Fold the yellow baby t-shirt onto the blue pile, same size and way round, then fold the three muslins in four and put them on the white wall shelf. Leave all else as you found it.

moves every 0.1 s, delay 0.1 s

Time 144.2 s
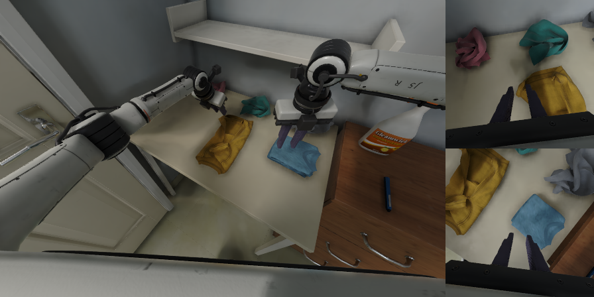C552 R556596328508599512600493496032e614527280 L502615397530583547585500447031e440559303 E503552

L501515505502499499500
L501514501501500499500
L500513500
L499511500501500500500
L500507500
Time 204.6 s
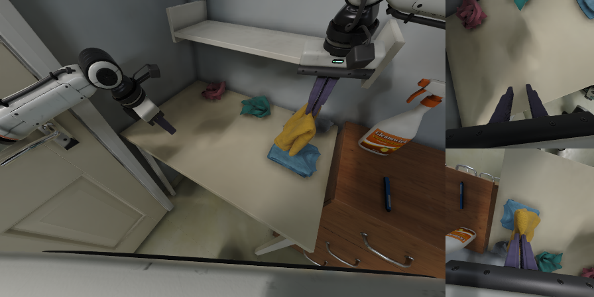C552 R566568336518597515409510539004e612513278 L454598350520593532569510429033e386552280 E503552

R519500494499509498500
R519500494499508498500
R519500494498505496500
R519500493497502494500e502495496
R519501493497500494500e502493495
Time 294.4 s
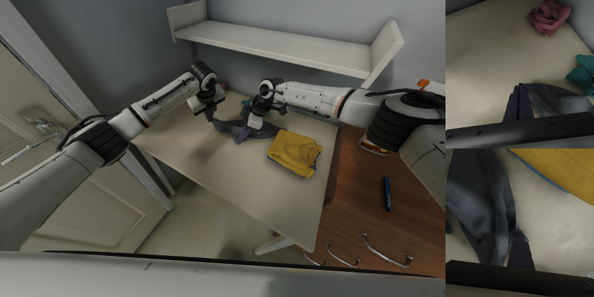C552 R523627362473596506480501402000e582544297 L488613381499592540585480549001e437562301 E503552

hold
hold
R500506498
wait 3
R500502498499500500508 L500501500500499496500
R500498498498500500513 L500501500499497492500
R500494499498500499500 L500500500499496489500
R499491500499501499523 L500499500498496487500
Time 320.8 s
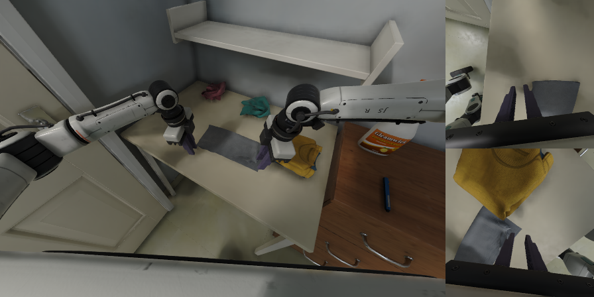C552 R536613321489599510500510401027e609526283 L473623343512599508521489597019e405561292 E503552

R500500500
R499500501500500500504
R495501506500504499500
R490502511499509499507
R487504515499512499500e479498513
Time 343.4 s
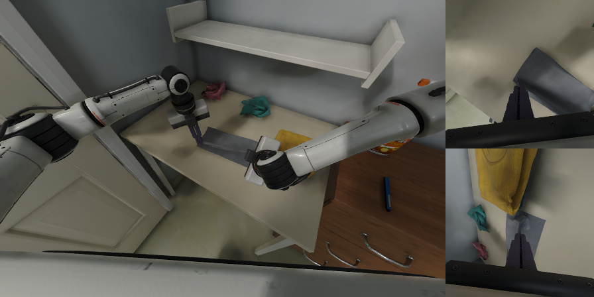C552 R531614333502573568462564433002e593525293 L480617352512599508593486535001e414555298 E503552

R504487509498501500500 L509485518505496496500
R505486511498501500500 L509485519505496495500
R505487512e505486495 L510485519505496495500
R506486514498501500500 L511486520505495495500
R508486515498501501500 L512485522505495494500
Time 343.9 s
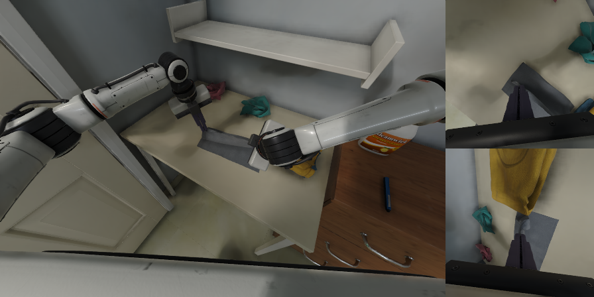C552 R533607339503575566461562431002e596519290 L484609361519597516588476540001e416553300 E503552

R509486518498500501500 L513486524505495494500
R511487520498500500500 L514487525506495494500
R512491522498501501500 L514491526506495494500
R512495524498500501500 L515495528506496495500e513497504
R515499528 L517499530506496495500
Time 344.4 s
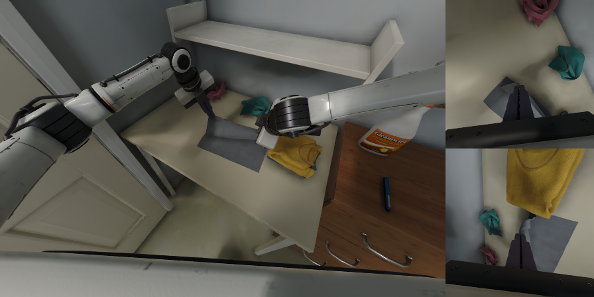C552 R539600350503578562460558429002e601515286 L492602376528592529580461546001e422552302 E503552

R516501528499500500500 L516501529506497495500
R509502517e498500501 L510502518505498496500
R501502504 L502503504504498497500
R493503488502501499500 L493505489504499497500
R487507476502501498500 L487507478
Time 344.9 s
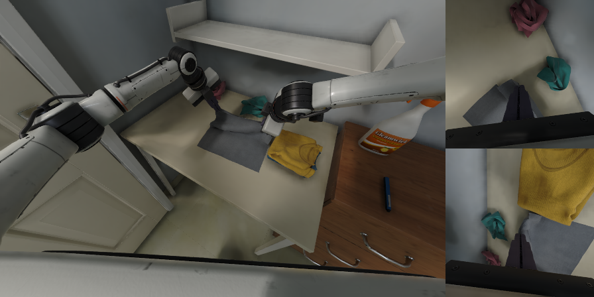C552 R544600359503579561460557428002e602515285 L498602385533587537575452546001e428552303 E503552

R485508474501501498500 L486508475502500499500
R487509476501501498500 L487509476502500499500
R488511478 L488511479501500499500
R489512480501501499500 L489511481e479505488
R490512483 L491512482501500499500e481504489
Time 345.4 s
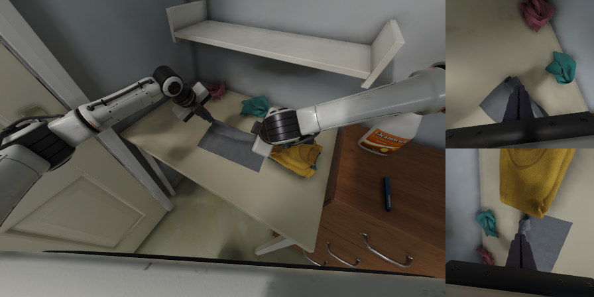C552 R536606345506577563461560430002e597517289 L490608372535584542573448544001e411559296 E503552

R491513484500500498500 L491512484
R492513485501500498500e485505508 L492512486
R493512487501501499500 L493512487500500500500
R493512488501501499500 L494513488501500500500
R494513489500501498500 L494513489
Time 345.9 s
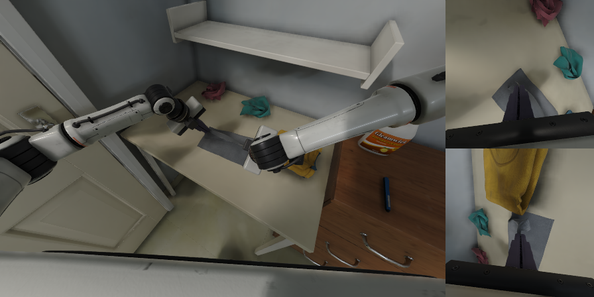C552 R532613337509576564461562432002e590521293 L485615364535583543573447543001e402562290 E503552

R494513490 L494512491500501499500
R495513491501501499500 L494512491500500499500
R495513491501501498500 L496512491
R496511492 L496511493501500500500
R498507495 L497507496
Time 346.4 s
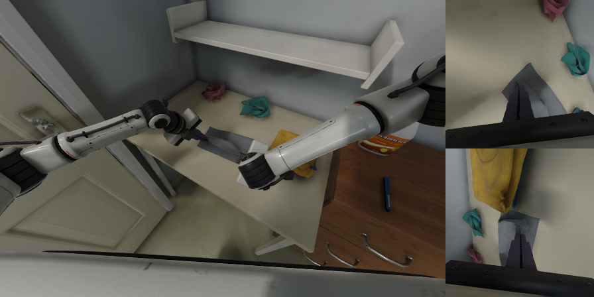C552 R529620332512575565462564433002e583528296 L483621359536582544572445543001e398565285 E503552

hold
L500500500
hold
hold
R502493504 L502494504
R504487508 L504487508
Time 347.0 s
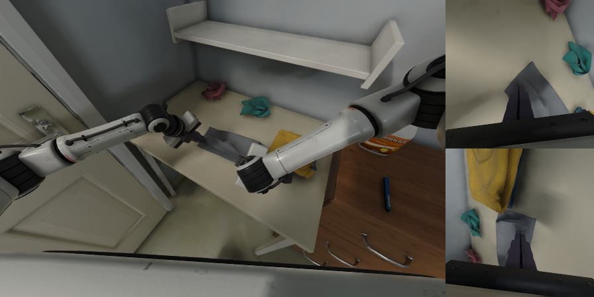C552 R528621331512575565462564433002e582529297 L482623358536582544572445542001e397566284 E503552

R505485510499500501500 L506484510
R506484512 L507484510
R507485513499500501500 L506484512500500499500
R508485514499499502500e513485492 L507485513
R508484516e513485492 L508484515
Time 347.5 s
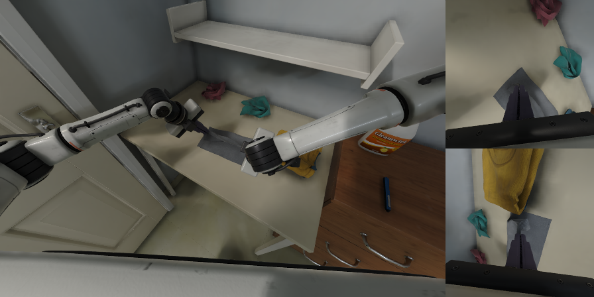C552 R532613337511576564462562432002e588523294 L485614364537582544572445542001e400563288 E503552

R510484518499500501500 L510483517501500500500
R511484520498500502500 L511484520
R512484523 L512486522
R514486525499499502500 L513487524501500499500
R514489526499499502500 L513490524
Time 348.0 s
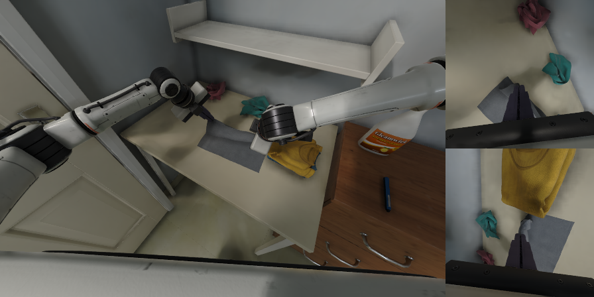C552 R538604349508578562460559430002e596516289 L492605375537581545572444542001e409559295 E503552

R514496526499500501500 L514495525502500499500e521494511
R514501527499500501500 L514500526503500499500e521496509
R515505527 L513505526504500499500e522500507
R515508526 L513507525504500498500
R513509524500500500500 L512509523503499498500
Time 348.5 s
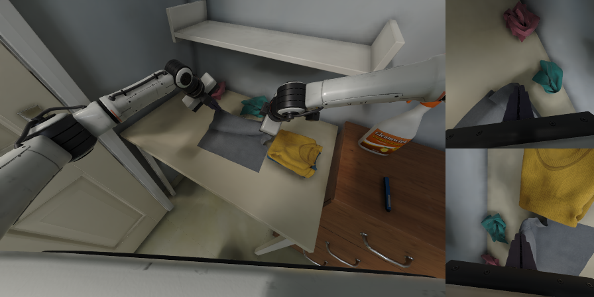C552 R546603364506580560460557428002e600517287 L499604389539579548571441539001e422557300 E503552

R511509522 L511510522503499498500
R510510519500500500500e495506504 L510510519503500499500
R510511517 L509511516503500499500
R509512515 L508511515503500499500
R507513514 L507513513503500499500
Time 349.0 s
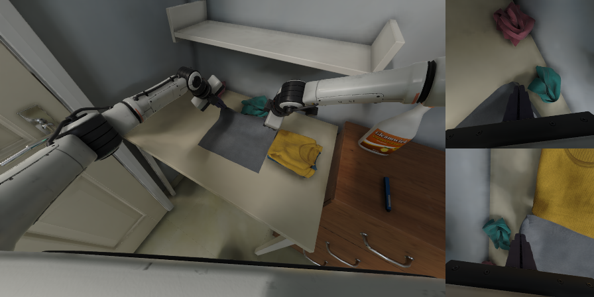C552 R552609375506580560460557428002e599521289 L505610400541575551569437536001e435558302 E503552

R506513512 L506513512
R506512510 L505512511502499499500
R504508506 L503507506
hold
hold
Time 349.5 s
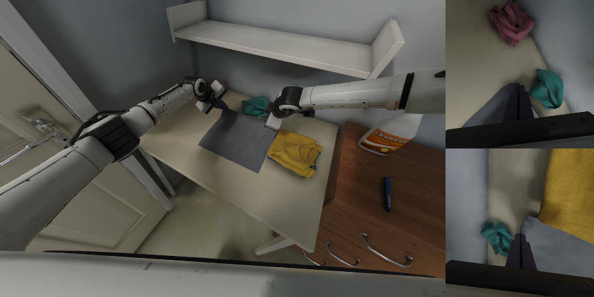C552 R555615380506580560460557428002e597526291 L508616405542573554568435535001e444560302 E503552

L500500500
hold
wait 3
R497495496499501501500 L498495496499501500500
R495490491 L495490492
R493487488 L493488490499500500500
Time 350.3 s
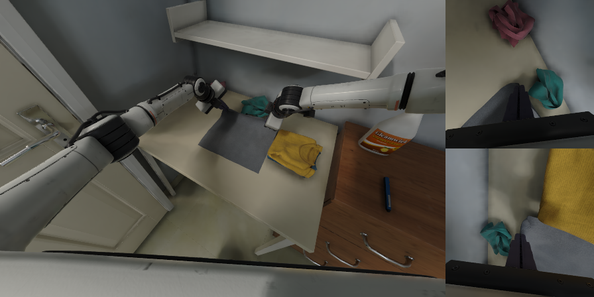C552 R554614379506580559459556428002e597526291 L507615404542573553568435535001e443560302 E503552

R492488487500501500500 L494490488498500500500
R493490486499502500500 L494491488498501500500
R492490485 L492491487498501501500
R490490483 L491490484497501501500e480494499
R490490481 L491490482497500501500
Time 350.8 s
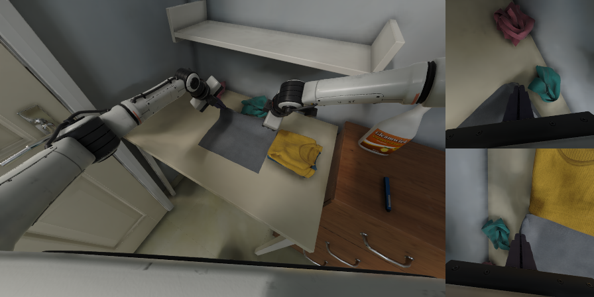C552 R550607372507581559457555428002e599521289 L504609398542575551569437536001e432560302 E503552

R489492479501500499500e499489498 L489491480497500501500
R488493477 L488493479
R487496476 L488496478498500501500
R486499476501501499500 L488500477497500502500
R486504475 L488504476
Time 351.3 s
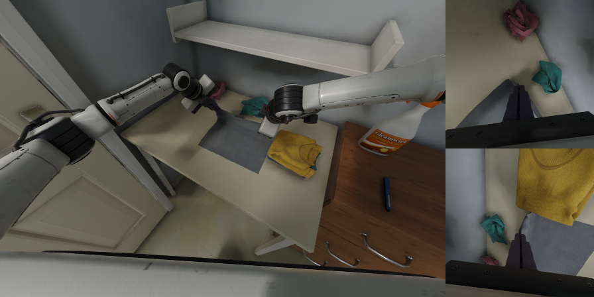C552 R544603360507580560458557429002e599517288 L497605386541578548570440539001e419559299 E503552

R486507474501500499500 L487507476498501501500
R486509475502500499500 L487509477497501501500
R487510477502500499500e486504507 L488509478
R488512478501500499500e485504507 L488511479498500501500
R489513479501501498500 L489512480
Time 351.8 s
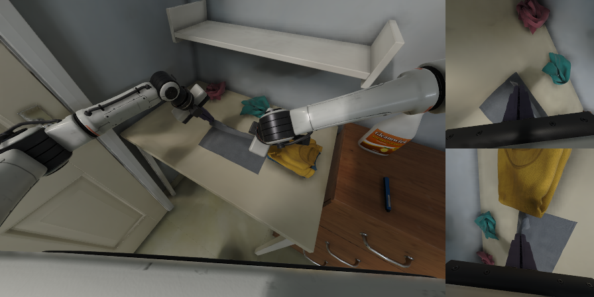C552 R536607346509577563459560431002e594518291 L490608373539580545571443540001e408561293 E503552

R489514481 L490513482
R490514483501501499500 L491514483499500500500e486502490
R491514485501500498500 L492513485
R492514486 L493512487
R493513487500501499500 L494513488
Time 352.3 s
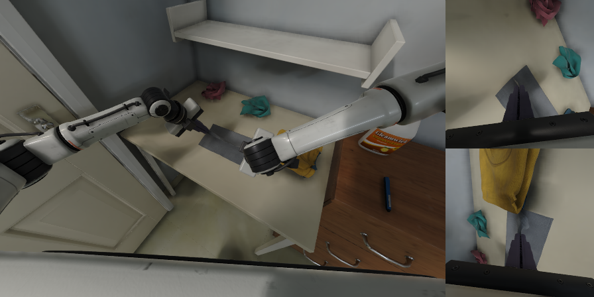C552 R530614336512576564460563433002e586523295 L485615363538581544572444541001e400563288 E503552

R494513488 L494513490
R495513490 L494513491
R495512491501500499500 L496512491
R497507495 L498507494
L499502499
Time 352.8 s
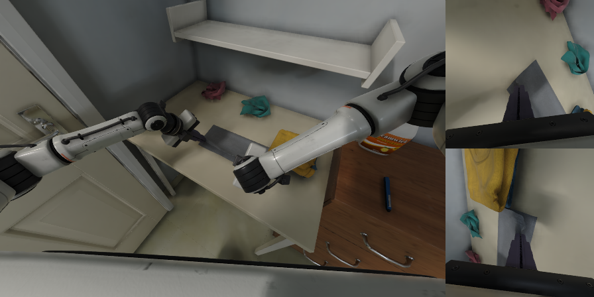C552 R527621329514575564460564434002e579529297 L481622358538581544572444541001e396566283 E503552

R500500500
hold
R500500500
L500500500
R499501498 L499501498
R498502495500500500514 L497503496500500500514
L497502497
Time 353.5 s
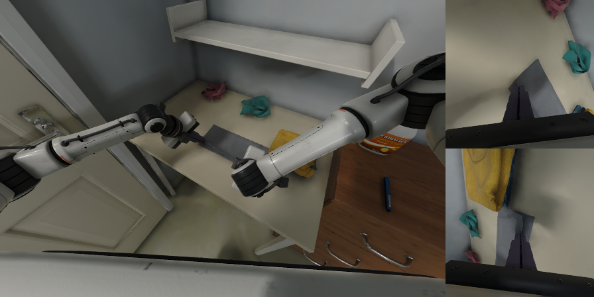C552 R526622329514575564460564434002e578530298 L481623357538581543572444541001e395566282 E503552

R499501498 L499500498
L499500498
R499500498 L499500498
R498500497 L498500498
R498500496 L497500497
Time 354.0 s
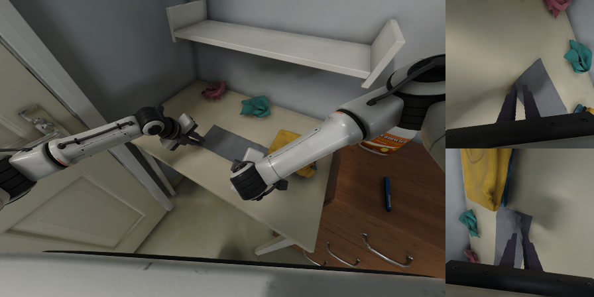C552 R526622327514575565461564434016e578531298 L480623356538581544572444541015e394566281 E503552

R498500494 L496500495
R498500491 L494499494
R497499489e492499501 L491499493
R496498489 L491499491
R495498489 L491499490
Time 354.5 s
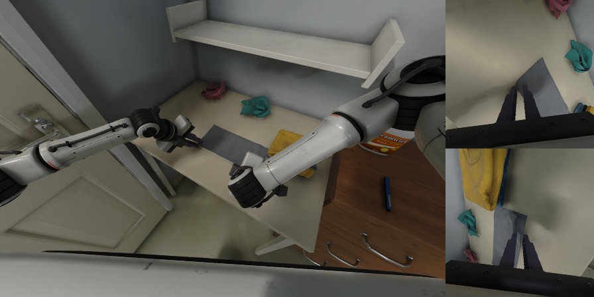C552 R524622323514575564461564434016e575531298 L477623353538581544572444542015e391565279 E503552

R495498488 L491498490
R495498487 L491498490
R496498488 L491498491
R497499493 L494499495
hold
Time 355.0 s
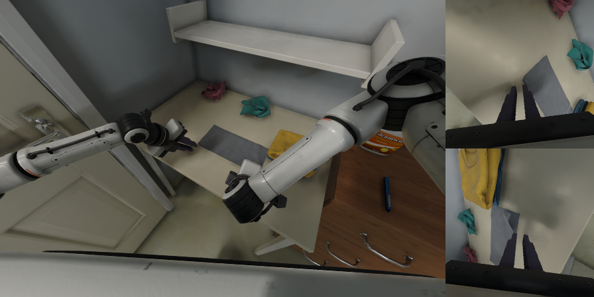C552 R522621316514575565461564434016e571532299 L472622347538581544572444541015e385563274 E503552

hold
hold
R501497502498496499500 L500498499501502502500
R501495504496493497503 L500497498502504504503
R501495504495492497500 L500497497502504505500
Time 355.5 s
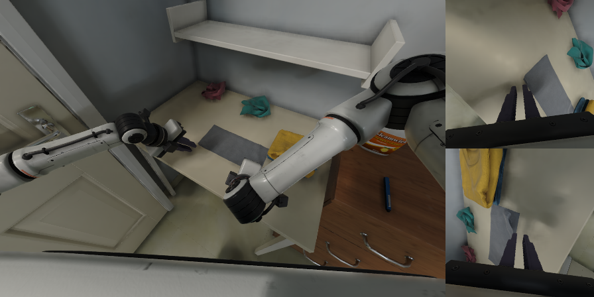C552 R522620316513576563464563431016e572531299 L472621347538582544574445539015e385563273 E503552

R501495504494491497500 L500497496503504504500
R501494505494490497500 L500496496503505505500
R500493506494490497500 L500495496503506505500
R500494506493489497500 L502494495503506505500
R500494507493488496504 L502495494503506506503
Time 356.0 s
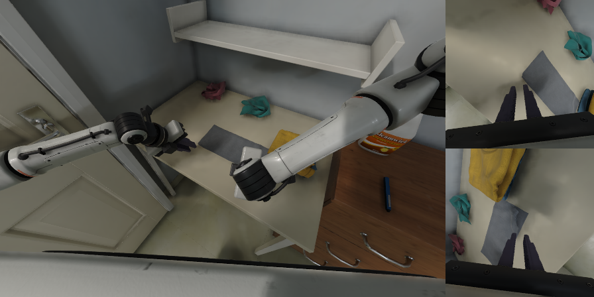C552 R522617319506583556482556419019e579523297 L472619344534583545582450529018e385562274 E503552

R500492508493487496500 L503494494504507506500
R499492508492487496500 L502493494504507507500
R499492508492486496500e507483493 L503493493504507507500
R498492509491485496503e504485494 L504493492504507507504
R497491510491485495500 L503492491504507507500
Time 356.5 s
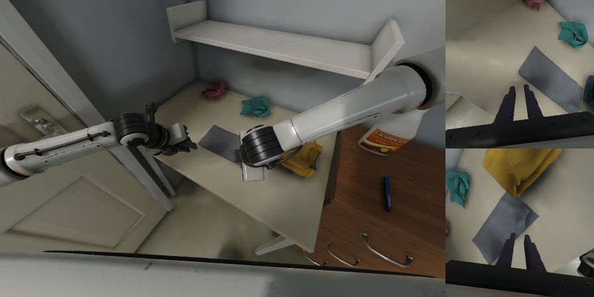C552 R521613324500590544508544411026e585515293 L473616341530583547590460514025e385560276 E503552

R497491510492485495504 L504491491504508507504
R496492511492484496500 L504491490504510508500
R495492512493484497504 L505491490503511509503e503491508
R493492513494484498500 L506491490502512509500
R491492514494485497503 L506491489502512509504
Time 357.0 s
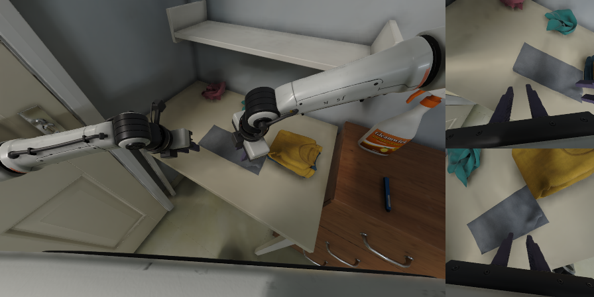C552 R519609330496596529538528412034e587511292 L475611335526584548596474494032e387557278 E503552

R490493514495485497500 L506492489502511508500
R489494514495486498500 L506492489502510508500
R489494514495487498500 L507492489501509508500
R488494513496488498505 L507492490501509507505
R489495512497489498500 L506493491501508506500
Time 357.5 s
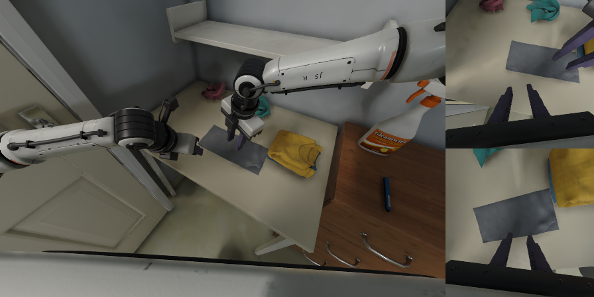C552 R513605338494598517561517423042e582514294 L479606329522586546596490474041e390554283 E503552

R490495512497490498500 L506492491502507505500
R490496512496491499500 L506493491502507505500
R490496511497491499500 L505494492501507505500
R494498507 L503496496500504503500
R498499502500499500503 L501499499500501501503
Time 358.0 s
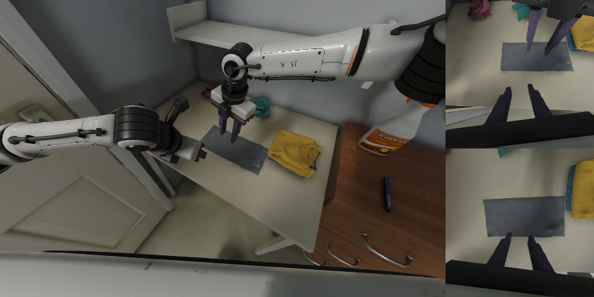C552 R507602344495599510575510434042e573519297 L482602324520587546592500460041e394552287 E503552

R500500500500500500500
hold
hold
hold
hold
B500500496
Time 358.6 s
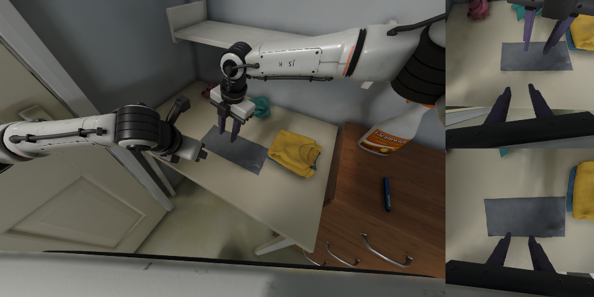C552 R507602344495599510575510434045e572519297 L482602325520587546592500460044e394552288 E503552

B500500485
B500500471
R502500500 L501500500 B500500456
L502500500 B500500444
B500500437
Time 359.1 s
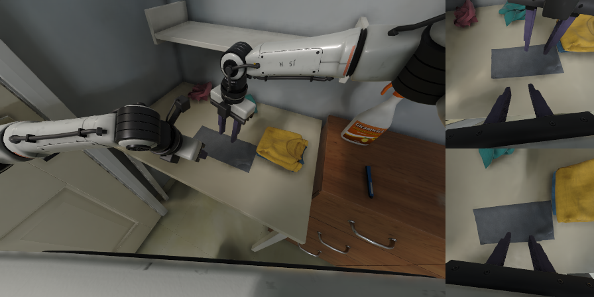C552 R508602344495599510575510434045e573519297 L482602325520587546592500460044e395552288 E503552

B500500433
R500500500 B500500432
B500500435
B500500443
B500500454
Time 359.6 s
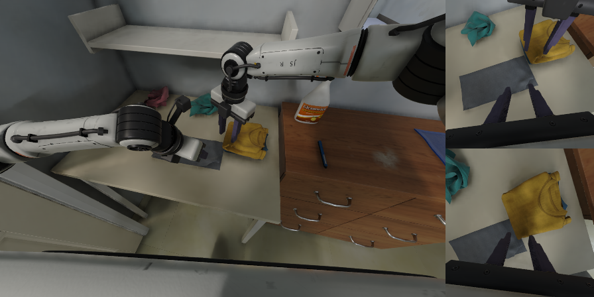C552 R508602344495599510575511434045e571519299 L482602325519587546592500460044e393552285 E503552

B500500467
R499500500 L499500500 B500500481
hold
R498500500 L498500499 B502500501
L499500499 B504500501
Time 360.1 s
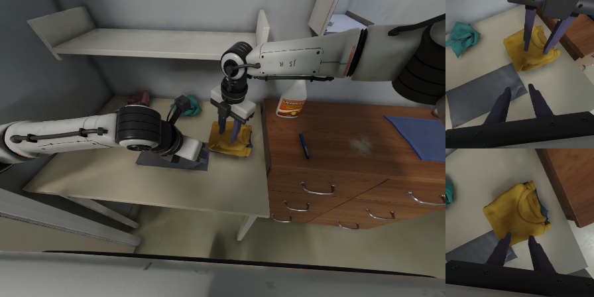C552 R508602344495599510575510434045e573519297 L482602325519587546592500460044e395552288 E503552

B506500500
B508500500
B509500500
B509500500
B509500500
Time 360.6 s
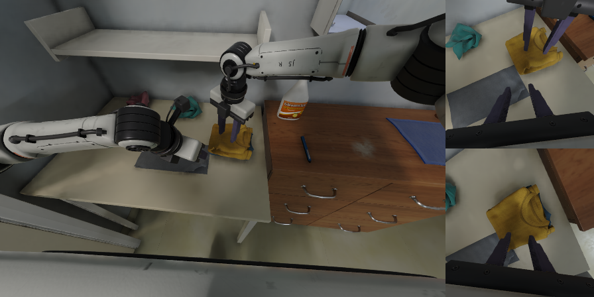C552 R507602344495599510575510434045e572519297 L482602324520587546592500460044e394552287 E503552

B509500499
B508500499
B506500500
B504500500
hold
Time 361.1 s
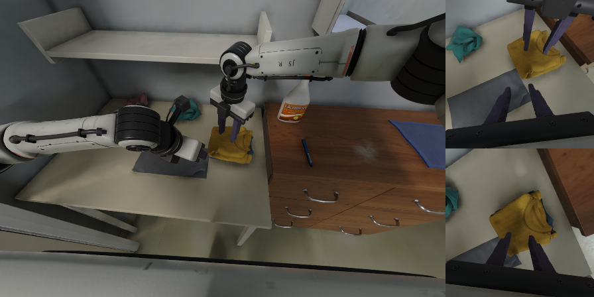C552 R507602344495599510575510434045e572519297 L482602324520587546592500460044e394552288 E503552

hold
hold
hold
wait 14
L498501499499504502500
L497502499498507504497
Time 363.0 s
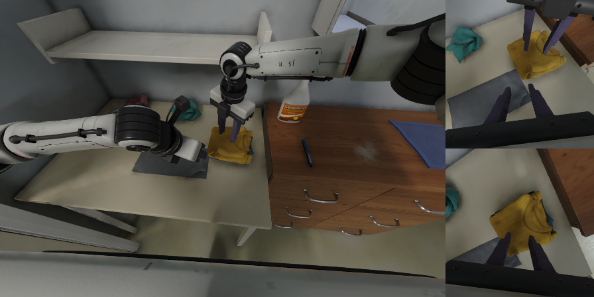C552 R507602344495599510575510434045e572519297 L482602324520587546592500460044e394552288 E503552

L496502499498508505500
L496503498498509505500
L496503497497510505500
L495503498497510506497
L495504498497511507500
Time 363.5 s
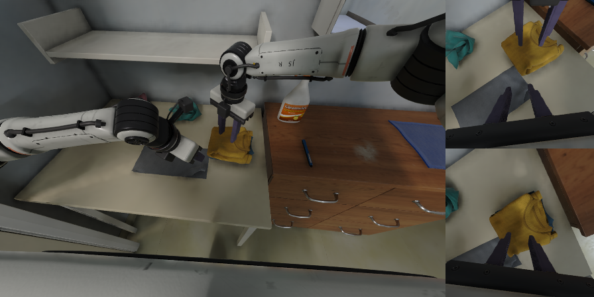C552 R507602344495599510575510434045e572519297 L480603323519590539584506445041e393550287 E503552

L495505498497512507500
L495506498497512507500
L495506497497512507497
L495506497497513508500
L495507497496515508500
